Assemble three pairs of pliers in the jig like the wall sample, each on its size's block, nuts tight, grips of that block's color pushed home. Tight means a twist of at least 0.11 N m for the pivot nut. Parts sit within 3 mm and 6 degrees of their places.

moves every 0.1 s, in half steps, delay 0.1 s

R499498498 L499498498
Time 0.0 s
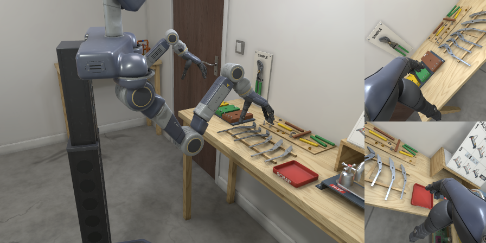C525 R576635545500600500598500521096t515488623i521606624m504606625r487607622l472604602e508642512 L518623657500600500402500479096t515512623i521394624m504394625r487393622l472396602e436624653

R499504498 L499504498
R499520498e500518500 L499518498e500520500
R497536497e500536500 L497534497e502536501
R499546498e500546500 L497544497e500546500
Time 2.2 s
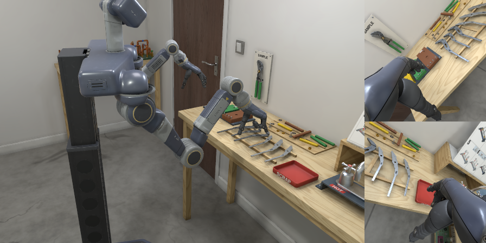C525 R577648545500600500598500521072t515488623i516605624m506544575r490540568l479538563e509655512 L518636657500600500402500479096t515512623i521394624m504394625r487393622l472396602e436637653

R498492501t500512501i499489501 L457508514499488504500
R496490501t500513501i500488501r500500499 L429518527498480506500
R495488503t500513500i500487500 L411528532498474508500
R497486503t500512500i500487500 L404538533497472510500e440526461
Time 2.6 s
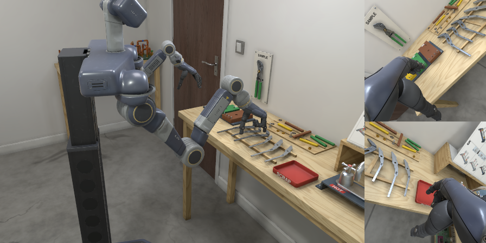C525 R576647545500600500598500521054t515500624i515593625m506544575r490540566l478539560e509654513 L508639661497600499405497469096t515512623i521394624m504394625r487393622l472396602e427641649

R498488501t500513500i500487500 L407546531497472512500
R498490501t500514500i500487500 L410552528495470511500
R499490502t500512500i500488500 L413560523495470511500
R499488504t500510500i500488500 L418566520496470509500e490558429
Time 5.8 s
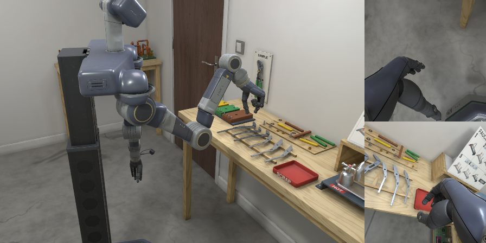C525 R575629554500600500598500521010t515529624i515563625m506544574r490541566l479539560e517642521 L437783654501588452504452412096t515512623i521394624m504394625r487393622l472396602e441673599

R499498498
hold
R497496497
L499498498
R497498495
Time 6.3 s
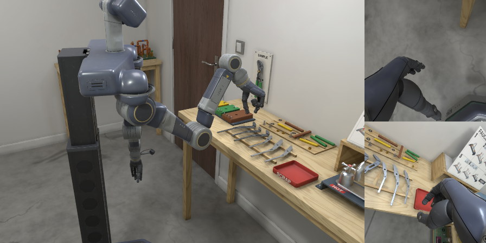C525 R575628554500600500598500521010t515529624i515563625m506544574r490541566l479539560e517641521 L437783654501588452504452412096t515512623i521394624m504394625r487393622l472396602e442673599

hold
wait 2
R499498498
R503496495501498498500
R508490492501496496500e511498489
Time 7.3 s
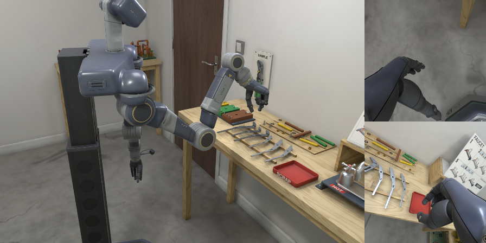C525 R580625550506600499596494526010t515529624i515563625m506544574r490541566l479539560e522640516 L437783654501588452504452412096t515512623i521394624m504394625r487393622l472396602e442673599

R532474471498488485500e531490452
R536474466498488485500e531488444
R539474461496486484500e531484436
R539476454493484486500e530482427
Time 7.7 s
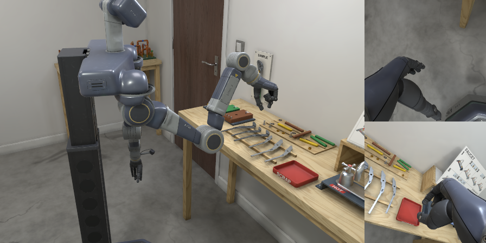C525 R589619544518598497592485536010t515529624i515563625m506544574r490541566l479539560e528637504 L437783654501588452504452412096t515512623i521394624m504394625r487393622l472396602e442673599

R538480450491484485500e527482420
R536484443491484487500e523480413
R533490436490484489500e517478405
R531496430488486491500e508478399
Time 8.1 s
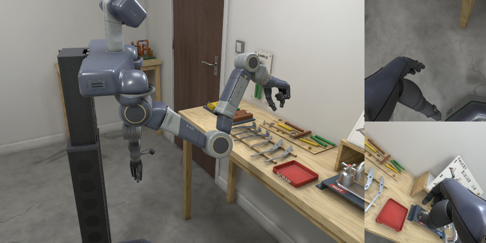C525 R597616532527596492585480548010t515529624i515563625m506544574r490541566l479539560e533632485 L437783654501588452504452412096t515512623i521394624m504394625r487393622l472396602e442673599

R528506425487486494500e500476397
R524514417488486497500e491476394
R517522411490488499500e480474389
R509528403491490504500e471472391
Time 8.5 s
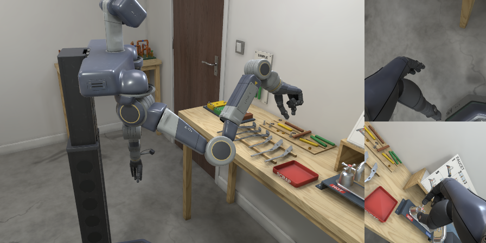C525 R603619514531594486579483558010t515529624i515563625m506544574r490541566l479539560e531627462 L437783654501588452504452412096t515512623i521394624m504394625r487393622l472396602e442673599

R502536397494494507500e461472397
R497540394496496509500e452472400
R489544392497498512500e444470407
R482548390501500513500e436472413
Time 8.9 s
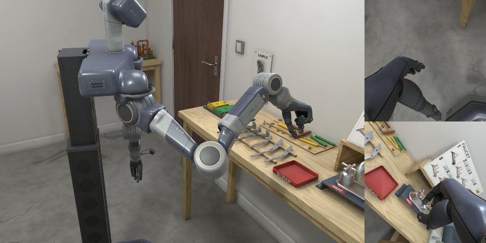C525 R602629488524596483578492561010t515529624i515563625m506544574r490541566l479539560e520621440 L437783654501588452504452412096t515512623i521394624m504394625r487393622l472396602e442673599

R474550388503504513500e430472420
R468550388505508514500e428472429
R462546393507510514500e425472439
R459544398509510513500e423472447
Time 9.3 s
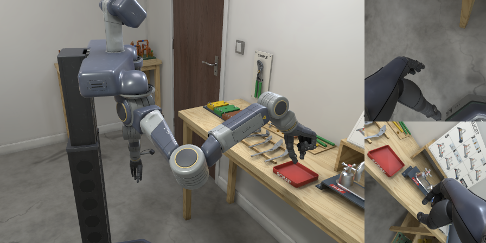C525 R595639467514598485582497557010t515529624i515563625m506544574r490541566l479539560e504615424 L437783653501588452504452412096t515512623i521394624m504394625r487393622l472396602e442673599

R455542405509512513500e427474456
R451538411510514511500e433480466
R453532419510514509500e435482472
R455530428511514507500e438482477
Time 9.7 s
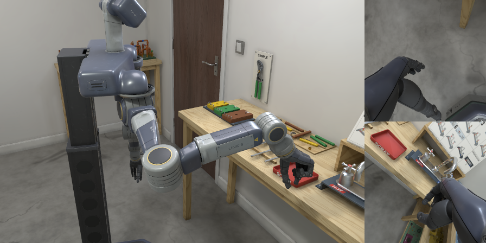C525 R585648448505600492587499549010t515529624i515563625m506544574r490541566l479539560e488610416 L437783653501588452504452412096t515512623i521394624m504394625r487393622l472396602e442673599

R457526437511514507500e447480482
R460522446509512506500e452486487
R466516458505510503500e461490492
R473512468503510503500e470490494
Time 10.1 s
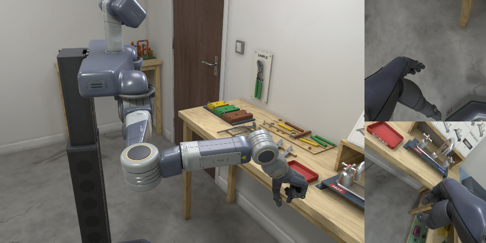C525 R577653436501600498591500541010t515529624i515563625m506544574r490541566l479539560e477607413 L437783654501588452504452412096t515512623i521394624m504394625r487393622l472396602e442673599

R481508478504506501500e478494496
R489502489502504501500
R495500497
hold
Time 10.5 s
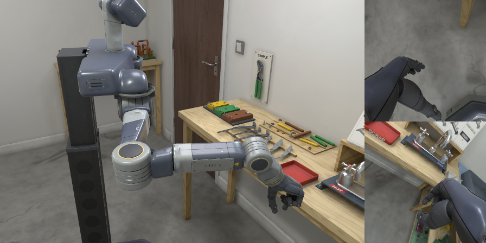C525 R574654433500600500593500537010t515529624i515563625m506544574r490541566l479539560e474606412 L437783653501588452504452412096t515512623i521394624m504394625r487393622l472396602e441673599

hold
R498498501
hold
R495498503
hold
R497498503
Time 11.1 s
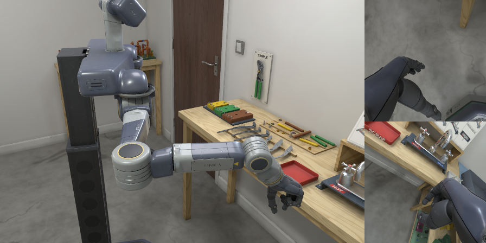C525 R574654433500600500593500537010t515529624i515563625m506544574r490541566l479539560e474606412 L437783654501588452504452412096t515512623i521394624m504394625r487393622l472396602e441673599

hold
hold
hold
B502501502
B507506507
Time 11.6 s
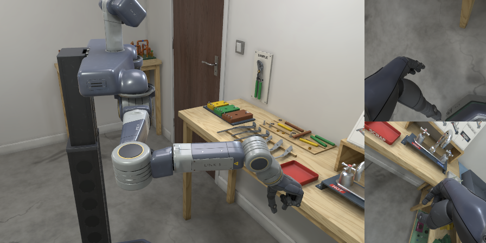C525 R575654434500600500593500538010t515529624i515563625m506544574r490541566l479539560e474606412 L437783654501588452504452412096t515512623i521394624m504394625r487393622l472396602e442673599

B514513515
B521520522
B527526530
B533532536
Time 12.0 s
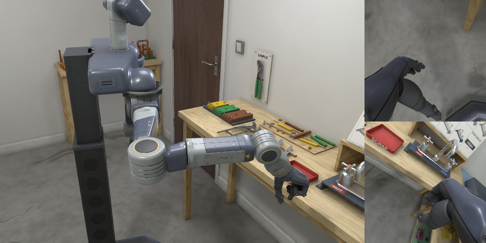C525 R589654456500600500590500544010t515529624i515563625m506544574r490541566l479539560e488606425 L436783665505588452511452413096t515512623i521394624m504394625r487393622l472396602e444673609

B538537542
B542541546
B545544550
B547546552
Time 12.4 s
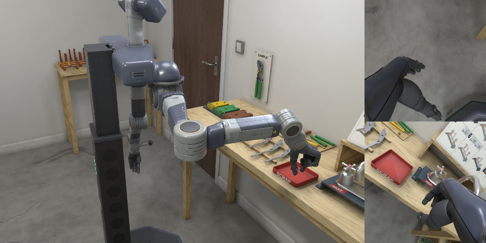C525 R610654495500600500583500555010t515529624i515563625m506544574r490541566l479539560e516606454 L432783683511588453521452415096t515512623i521394624m504394625r487393622l472396602e447673631

B548547553
B548548554
B548547553
L498500499 B546545551
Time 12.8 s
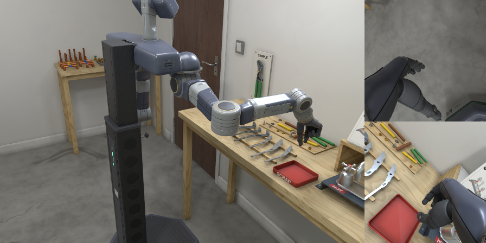C525 R631654556500600499572500569010t515529624i515563625m506544574r490541566l479539560e544606494 L422783709519588456536452420096t515512623i521394624m504394625r487393622l472396602e446673656

B543541547
R497498497 B538538543
B534533538
B529527532
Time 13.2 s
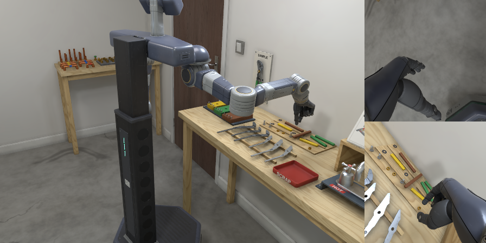C525 R639654595500600499564500577010t515529624i515563625m506544574r490541566l479539560e561606528 L413783723524588458545452425096t515512623i521394624m504394625r487393622l472396602e443673677

B523521525
B516515517
B509508509
hold
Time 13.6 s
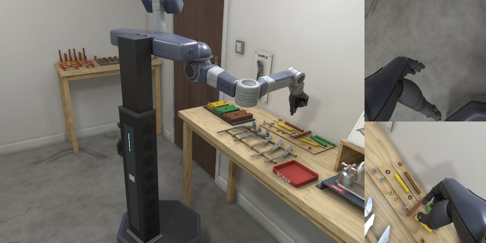C525 R640654616500600499559501581010t515529624i515563625m506544574r490541566l479539560e567606544 L408783730526588460549452428096t515512623i521394624m504394625r487393622l472396602e441673686

hold
hold
hold
hold
